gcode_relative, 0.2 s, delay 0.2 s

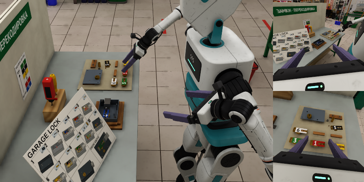R 388 -473 58, 60 -11 -79, -18 -98 0, 91. L 274 247 319, 53 -75 -41, -78 -62 13, 128. Base. Camera 573 1113 1043, -13 -80 -59, -99 16 0

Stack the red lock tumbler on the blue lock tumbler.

T1 G91 G1 X-0.9 Y1.0 Z-10.6
